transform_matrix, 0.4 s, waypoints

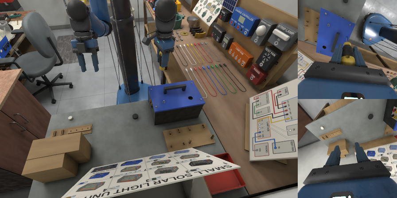R 394 -437 316, 30 -21 -93, 57 82 0, 46. L 543 -139 312, 0 1 -100, -98 21 1, 33. Base. Camera 981 -523 726, -53 37 -76, 58 82 -1
right matrix: -0.760 0.575 0.305 0.394 0.534 0.818 -0.212 -0.437 -0.371 0.002 -0.929 0.316; gripper: 0.046
left matrix: -0.211 -0.977 -0.004 0.543 -0.977 0.211 0.008 -0.139 -0.007 0.005 -1.000 0.312; gripper: 0.033
base: 0.000 0.000 0.000

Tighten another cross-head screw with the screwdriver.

right matrix: -0.759 0.575 0.305 0.394 0.535 0.818 -0.212 -0.436 -0.371 0.002 -0.928 0.315
left matrix: 0.239 -0.971 -0.004 0.526 -0.971 -0.239 0.001 -0.175 -0.002 0.004 -1.000 0.307; gripper: 0.023
